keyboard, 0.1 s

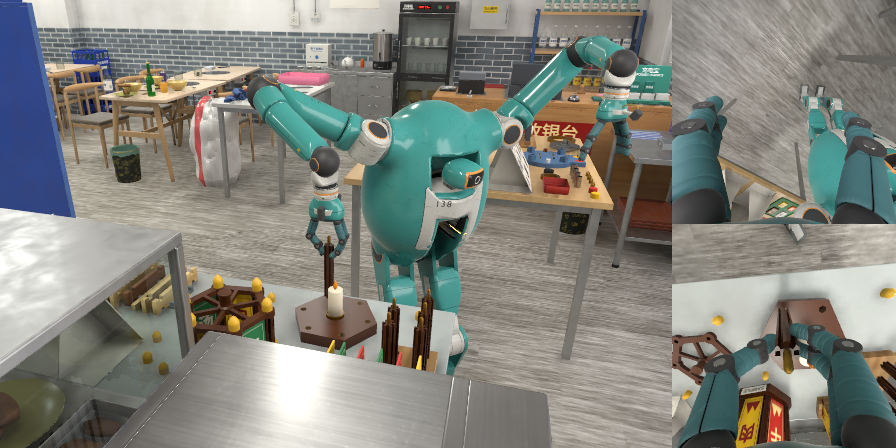R -19 588 1209, 3 100 1, 95 -2 -32, 12, tips 0 -14 144, 12 14 146, -12 15 146. L 735 386 1413, 0 100 0, -93 0 -38, 126, tips 0 75 145, 12 -74 147, -12 -74 147. Base. Camera 756, 0 39 92, 100 0 0

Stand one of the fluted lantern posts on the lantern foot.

R> f2 x12
